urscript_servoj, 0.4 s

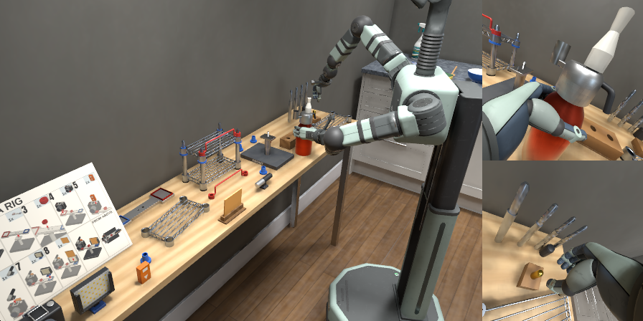R joints 137 36 -31 97 13 6 19, 406 -618 142, 1 0 -100, 37 -93 1, 31, tips 13 17 105, 17 61 105, 4 61 106, -10 62 102. L joints 66 -7 57 79 -34 46 -23, 450 -267 120, 14 -95 -27, -99 -14 -1, 69, tips 14 2 105, 18 -81 106, 3 -78 107, -10 -81 104. Torso joints 837. Base. Camera 428 1490 914, 16 -86 -49, -98 -18 1
servoj([2.3881, 0.6288, -0.5430, 1.6891, 0.2304, 0.1100, 0.3323]) # right
rq_move(156) # right
set_thumb([0.013, 0.017, 0.105]) # right
set_index([0.017, 0.061, 0.105]) # right
set_middle([0.004, 0.061, 0.106]) # right
set_ring([-0.010, 0.062, 0.102]) # right
servoj([1.1593, -0.1294, 0.9926, 1.3846, -0.6006, 0.7972, -0.4058]) # left
rq_move(35) # left
set_thumb([0.014, 0.002, 0.105]) # left
set_index([0.018, -0.081, 0.106]) # left
set_middle([0.003, -0.078, 0.107]) # left
set_ring([-0.010, -0.081, 0.104]) # left
set_torso([0.837])
set_base([0.000, 0.000, 0.0000])

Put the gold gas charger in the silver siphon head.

servoj([2.2950, 0.7009, -0.5295, 1.6087, 0.1495, 0.1434, 0.2540]) # right
set_thumb([0.013, 0.017, 0.104]) # right
set_ring([-0.011, 0.062, 0.102]) # right
servoj([1.1595, -0.1278, 0.9893, 1.3866, -0.6069, 0.7961, -0.4069]) # left
rq_move(83) # left
set_thumb([0.012, -0.034, 0.104]) # left
set_index([0.016, -0.067, 0.108]) # left
set_middle([0.004, -0.064, 0.105]) # left
set_ring([-0.010, -0.071, 0.104]) # left
set_base([0.000, 0.000, -0.0002])
